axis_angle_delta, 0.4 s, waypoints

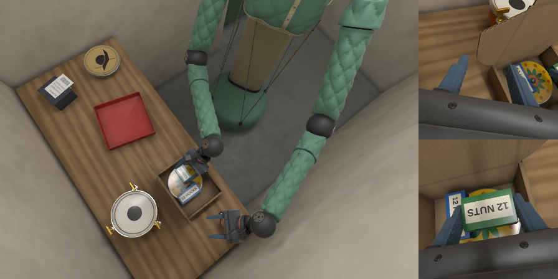R 860 -91 927, 63 -35 -69, -49 -87 0, 69. L 1013 99 1028, 39 -71 -59, -88 -48 0, 56. Base. Camera 986 -14 2002, -29 -3 -96, -40 91 9

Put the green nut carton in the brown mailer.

right position: 1.7 -1.2 -5.5; gripper: 6.4
base: 0.0 0.0 0.0
